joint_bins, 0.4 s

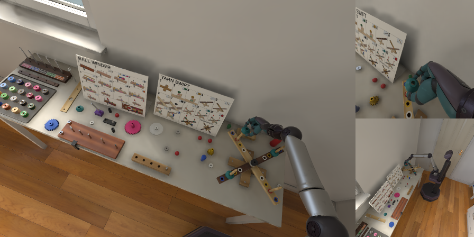R joints 7 37 20 66 17 45 -10, 691 164 212, -12 37 -92, 96 26 -2, 25, tips 16 19 124, 15 74 125, 6 44 67, -10 42 60, -21 40 55. Torso joints 515. Base. Camera 120 439 1058, 50 9 -86, 33 -94 10

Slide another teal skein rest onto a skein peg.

129 130 129 132 129 122 125 28 128 129 128 128 127 128 128 128 127 128 128 127 128 128 128 128 128 128 128
